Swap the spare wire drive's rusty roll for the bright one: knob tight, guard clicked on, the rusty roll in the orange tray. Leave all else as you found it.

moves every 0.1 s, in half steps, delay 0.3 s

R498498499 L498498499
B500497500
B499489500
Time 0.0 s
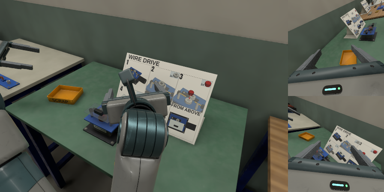C536 R496579360490532594599491514128e482631261 L369597450593530522516521404128e273638387

R499498497 B497478500
B495466500
B494455500
B494446500
B493439500
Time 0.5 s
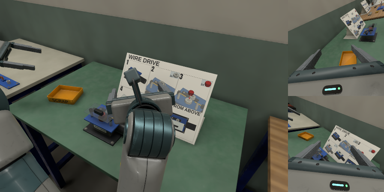C536 R500578359490532594599490514128e486631259 L373597449593530522516521404128e277638386

B492434500
B492431500
B492430500
B492430500
B491433500
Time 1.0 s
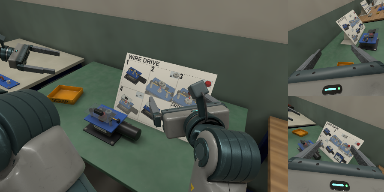C536 R530579349490532594599491514128e512631251 L403597439593530522516521404128e304638377

B492437500
B493444499
B495452500
B496462500
B497473500
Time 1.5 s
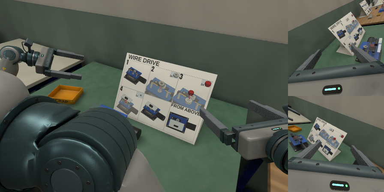C536 R563579338490532594599491514128e545631240 L436597428593530522516522404128e337638367

B498485500
hold
hold
hold
hold
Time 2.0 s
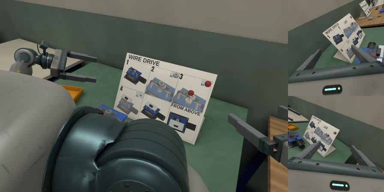C536 R577579333490532594599491514128e563631234 L450597424593530522516521404128e354638361

hold
hold
hold
hold
R503502514498494499460
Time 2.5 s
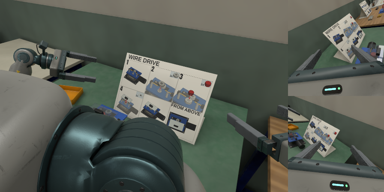C536 R577579334490532594599491514128e562631234 L450597424593530522516521404128e354638361

R510506530497488498460
R523512556494480499460
R531516577492474498472
R539522598489466498500
R543524610488462497500
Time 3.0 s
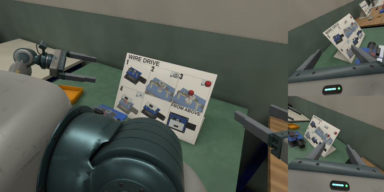C536 R578580336486533593598490518088e564630235 L449597424593530522516521404128e354638361

R547526617486460496500
R547528619487460495500
R546528621487458495500
R546526618489460496500
R542522605489464496500
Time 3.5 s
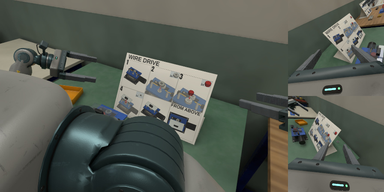C536 R586585357464540584590492543060e581620247 L450597424593530522516521404128e354638361

R537520590490472497500
R532516575490476497500
R527514568492478498500e538418577
R523512558495480497500e530426574
R522512553495484497500e520444575
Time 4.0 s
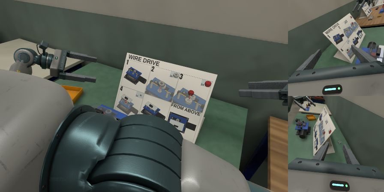C536 R595590380444548568575495566060e599599265 L450597424593530522516521404128e354638361

R520510549495484497500e509466587
R519512551495484497500
R514518562495482497500
R509524571495482497500
R503532581495482497500
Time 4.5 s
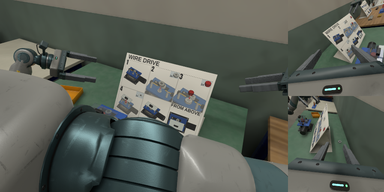C536 R601593391436551557565498576060e605585280 L450597424593530522516521404128e354638361

R489544592497486498500
R475560599
R456576600
R440586592
R425592579
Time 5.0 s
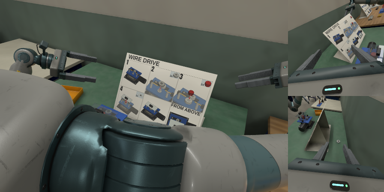C536 R603600407429553547555500584060e601585307 L450597424593530522516521404128e354638361

R413592567
R408592559
R407588554
R416582547
R424572541
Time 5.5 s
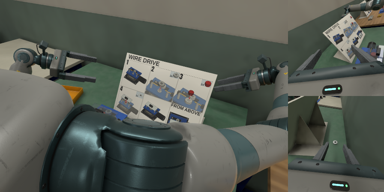C536 R590618425429554546554500584060e593591322 L450597424593530522516521404128e354638361

R438558533
R450544526
R467526515
hold
hold
